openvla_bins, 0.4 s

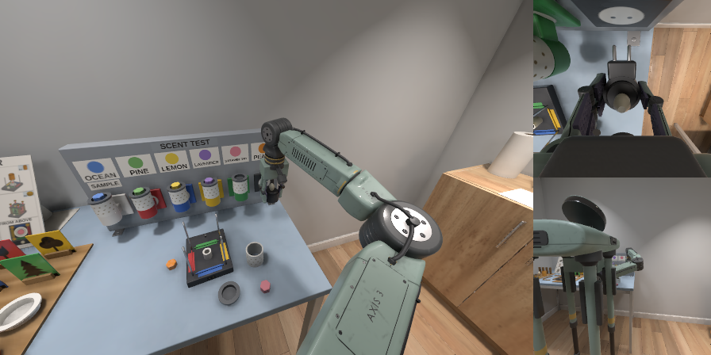R 19 62 659, -4 79 61, 95 -15 26, 50. Base. Camera 499, 0 -86 -51

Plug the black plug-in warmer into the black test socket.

121 119 144 128 130 129 87 128 128 128
